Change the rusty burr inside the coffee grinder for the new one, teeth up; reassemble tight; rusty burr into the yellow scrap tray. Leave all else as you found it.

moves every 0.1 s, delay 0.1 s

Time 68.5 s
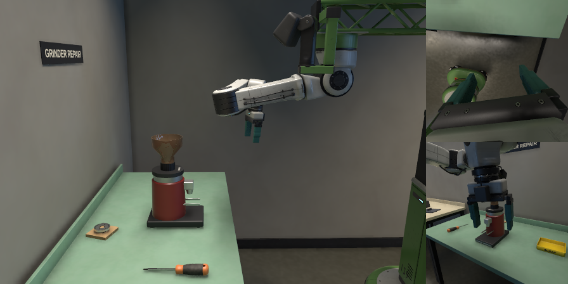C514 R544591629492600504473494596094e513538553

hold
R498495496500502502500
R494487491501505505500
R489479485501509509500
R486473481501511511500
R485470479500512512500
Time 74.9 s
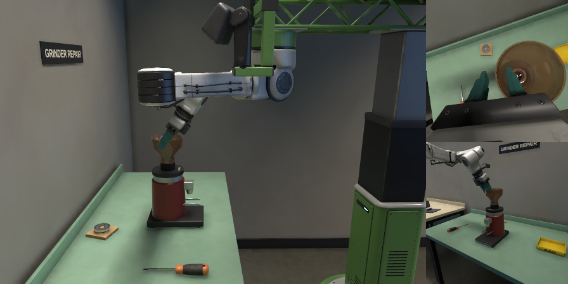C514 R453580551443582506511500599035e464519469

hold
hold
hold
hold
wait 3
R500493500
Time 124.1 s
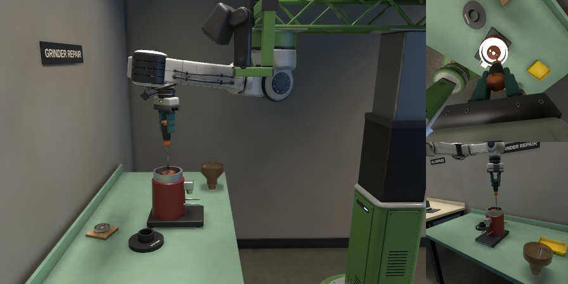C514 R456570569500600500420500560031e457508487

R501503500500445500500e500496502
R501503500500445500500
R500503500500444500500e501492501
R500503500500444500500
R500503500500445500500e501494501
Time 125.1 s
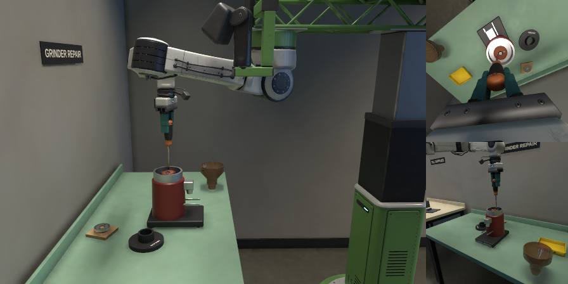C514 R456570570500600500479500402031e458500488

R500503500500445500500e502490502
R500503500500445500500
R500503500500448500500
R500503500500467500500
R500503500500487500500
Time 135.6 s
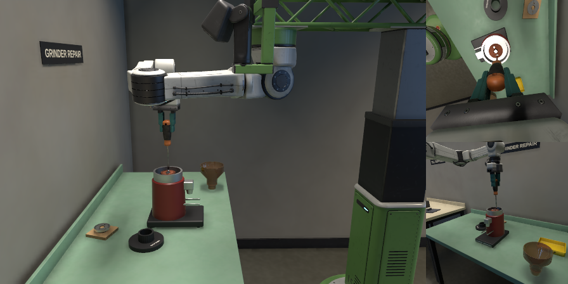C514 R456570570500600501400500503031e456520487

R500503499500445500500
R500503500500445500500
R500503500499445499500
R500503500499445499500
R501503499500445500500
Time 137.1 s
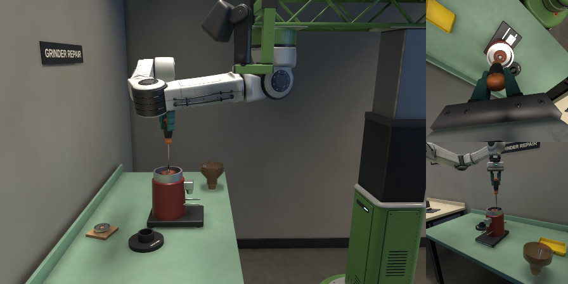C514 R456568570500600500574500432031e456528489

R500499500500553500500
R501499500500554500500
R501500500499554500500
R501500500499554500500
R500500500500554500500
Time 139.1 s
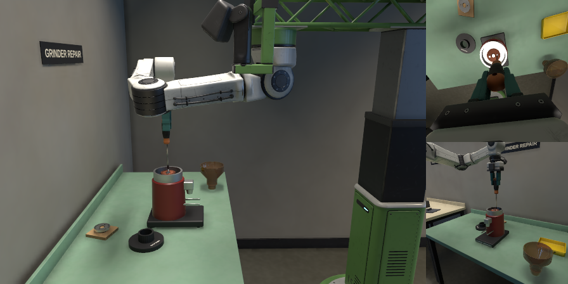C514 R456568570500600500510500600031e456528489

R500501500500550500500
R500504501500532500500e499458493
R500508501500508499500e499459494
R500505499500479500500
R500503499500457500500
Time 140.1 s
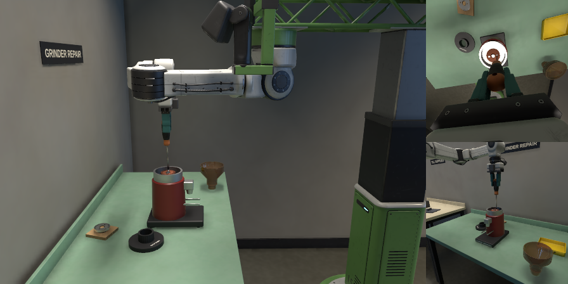C514 R456570570500600500487500599031e456518487

R500503500499444500500
R501503500499444500500e499499500
R501503499500445500500
R500503499500445500500e499500500
R500503500499445500500
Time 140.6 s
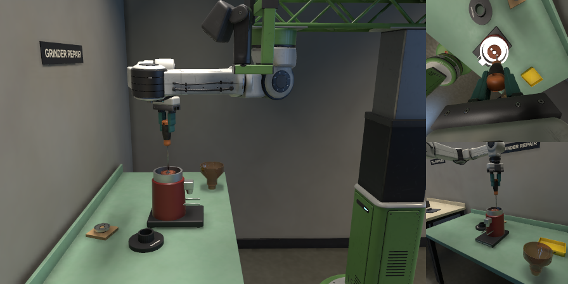C514 R456570570500600500409500543031e456517487

R500503500499444500500e499500501
R501503500500444500500
R501503500500445500500
R500503500500445499500
R500503500500444499500
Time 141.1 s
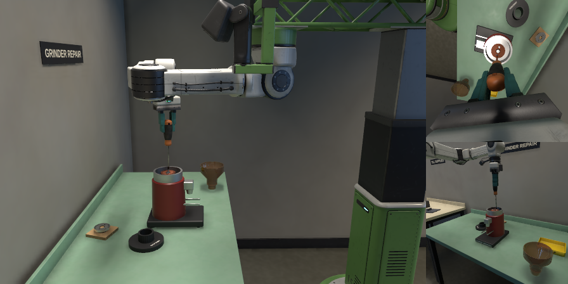C514 R456570570499600500415500447031e456517487

R500503500500444499500
R500503500500445500500
R500503500500445500500
R500503500500445500500
R500503500500444499500
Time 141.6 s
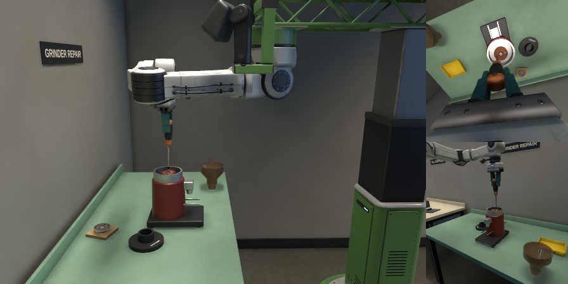C514 R456570570500600500500500400031e456520488

R500503500500444500500
R500503500500448500500
R500503500500467500500
hold
R500503500500497500500
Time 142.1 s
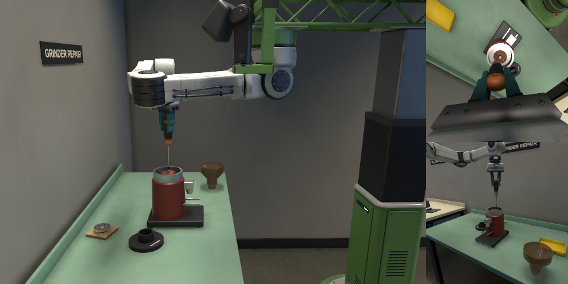C514 R456570570500600500576500436031e456522488

hold
R500502500
R500498500
R501494500500503500500
R501493500500522500500
R501496500500542500500
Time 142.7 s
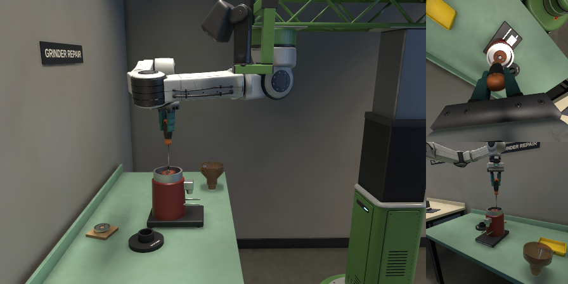C514 R456569570500600500578500437031e456522488

R500499500500552500500
R500499500500554500500
R500499500500554500500
R501500500500554500500
R501500500500554500500
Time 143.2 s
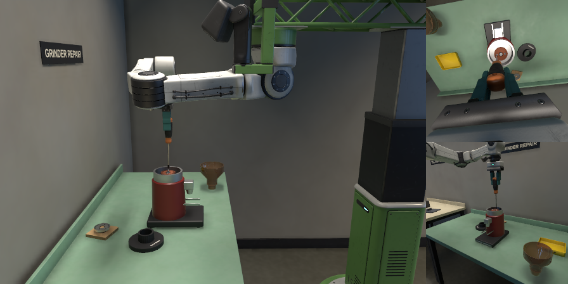C514 R456568570500600500497500400031e456523488

R500500499500554500500
R500499499500554500500
R500499500500554500500
R500500500500554500500
R500500500500554500500
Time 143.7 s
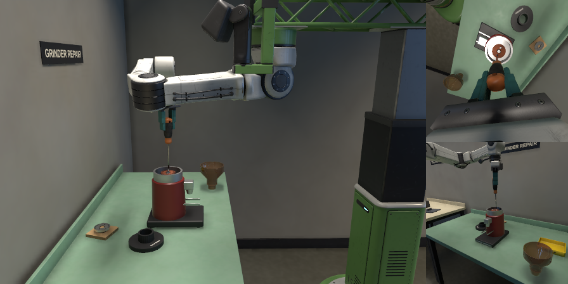C514 R456568570500600500414500448031e456524488

R500500500500554500500
R500500500500554500500e499468495
R500500500500554500500
R500498499500554500500
R500500500500554500500e499502499
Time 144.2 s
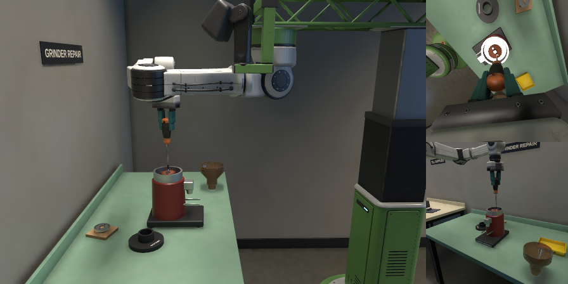C514 R456568569500600500406500535031e456517488

R500499500500554500500
R500499500500554500500e500499499
R499499500501554500500
R500499500501554500500e500500499
R500500500500555500500
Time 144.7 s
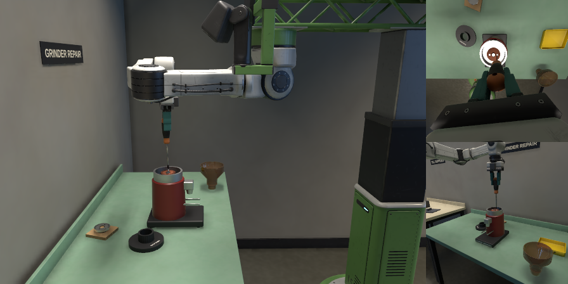C514 R456568570500600500489500599031e456518488

R500500500500555500500
R500500501500550500500e499499501
R501504500500531500500
R501508500500508500500
R500506500500480500500
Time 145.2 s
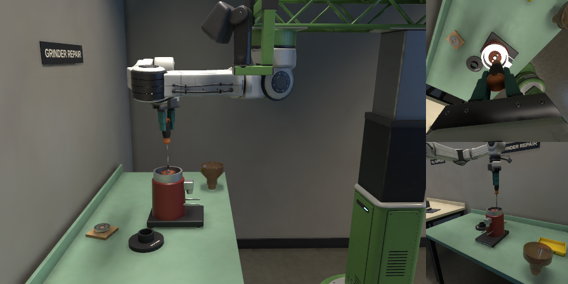C514 R456569570500600500569500573031e456518488

R500503500500457500500
R500503500500447500500e500500501
R500503499500444500500
R500503499500444500500
R500503499500444500500
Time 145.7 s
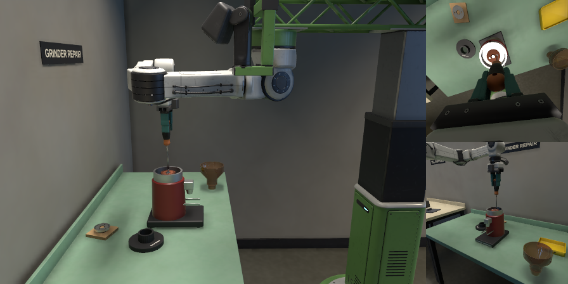C514 R456570570500600500506500600031e456519487

R500503500499444500500e500500501
R501503500499444500500
R501503500499444500500e499499501
R501503500499444500500
R500503500500444500500
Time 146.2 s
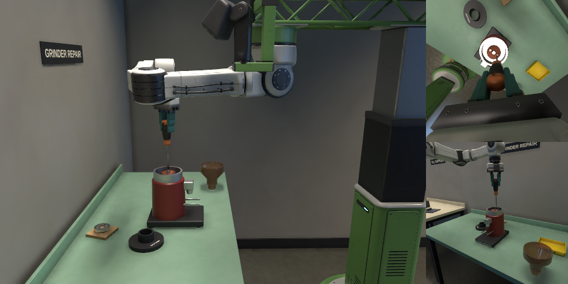C514 R456570570500600500418500557031e456519487

R500503499500445500500e500499501
R500503499500445499500
R500503500500444499500
R501503501499444500500e500501502
R501503501499444500500
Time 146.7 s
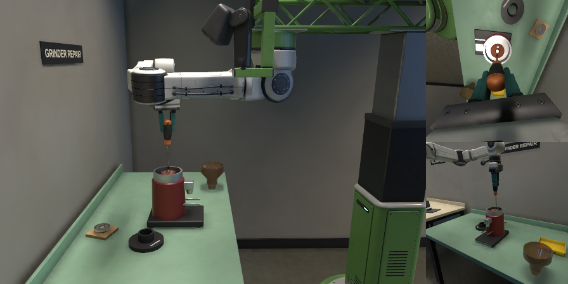C514 R456569570500600501408500460031e456520487

R501503500500445500500e500501501
R500503500500449499500
R500502500500469499500
R500501500500491499500
R501500500500502500500
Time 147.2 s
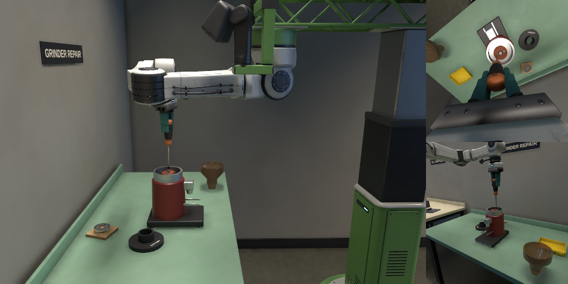C514 R456569570500600500472500404031e456520488

R501499500500504500500
R501498500500503500500
R500497499
R500497499500501499500
R500497500
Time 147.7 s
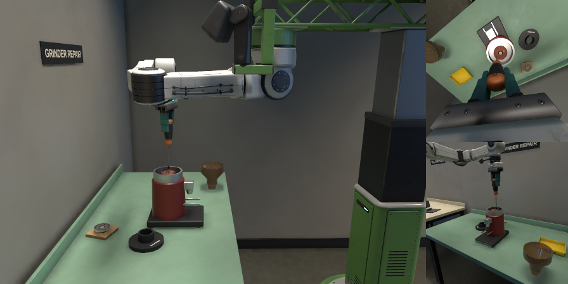C514 R456569570500600500468500405031e456520488

R500497500e500494499
R500496500e500493499
Re500497500
hold
hold
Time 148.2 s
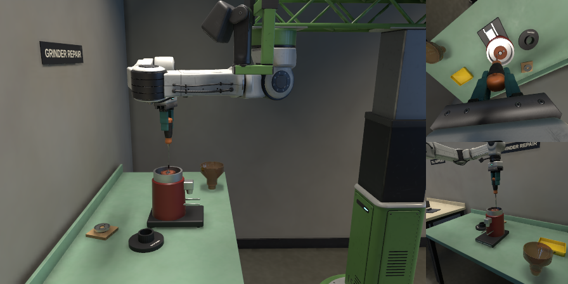C514 R456568570500600500468500405031e456518488

hold
R501499500500522500500
R501499499500544500500
R500500498500553500500e500499498
R500500496500553500500
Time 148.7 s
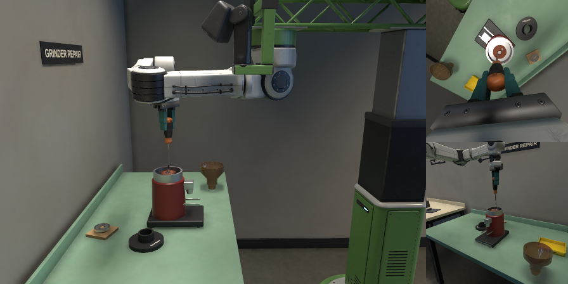C514 R456568569500600500432500426031e456519488

R500499495500553500500
R500499495500553500500e501500495
R500500495500553500500e502500495
R500499494500554500500e502502494
R500499493500554500500e502500493
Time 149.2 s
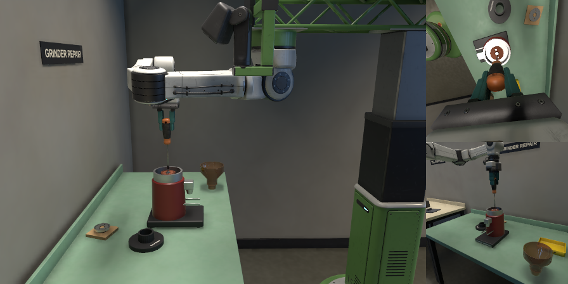C514 R456568567500600500401500516031e457519485

R501500493500553500500e503500493
R501500494500553500500e502500493
R500499495500554500500
R500500494500554500500
R500499495500553500500e503501494
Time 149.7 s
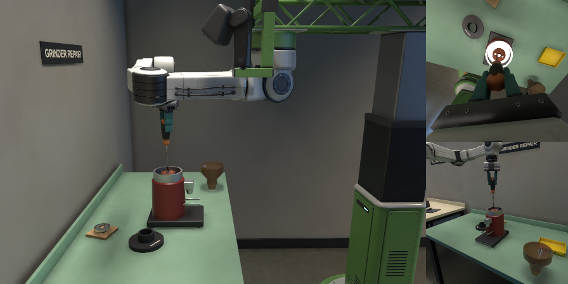C514 R456568563500600500459500591031e458520482

R500499496500553500500e502500494
R500500497500554499500e501498497
R500501498500554499500
R500498499500550500500
R500498500500531500500
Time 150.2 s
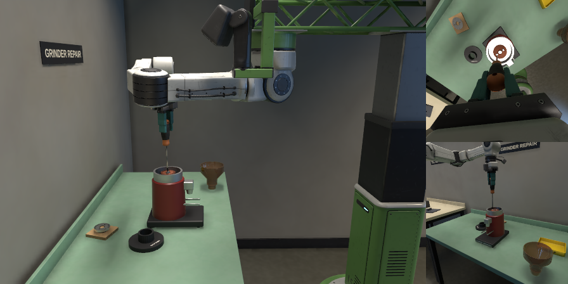C514 R456568562500600500554500584031e459520480

R500500500500511500500
hold
hold
R501504500500500500500
R501508500
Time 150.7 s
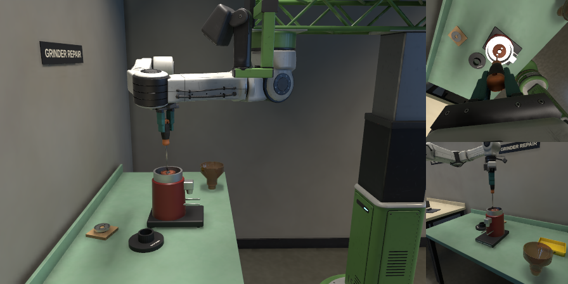C514 R456568561500600500568500573031e459521480

R500508500
R500506500500497500500
R500504500500478500500
R500504499500458500500e501503498
R500504499500448500500e501502498
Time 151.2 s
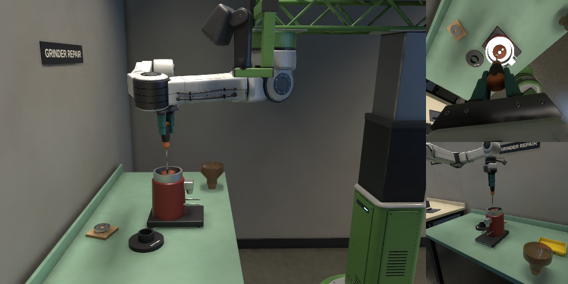C514 R456570561500600500551500586031e459523480

R500504499500445500500e500501499
R500504500499445500500e500502500
R500503500499445500500e499502501
R501503500499445500500
R501503499500445500500
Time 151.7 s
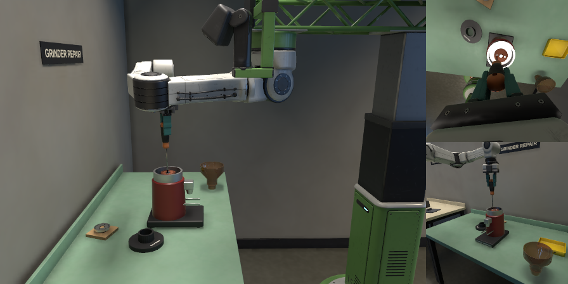C514 R456570561500600500456500590031e459523480

R501503499500445500500e501500498
R501503500499446500500
R500503500499446499500
R500503500499445499500e499501502
R501503499500445500500
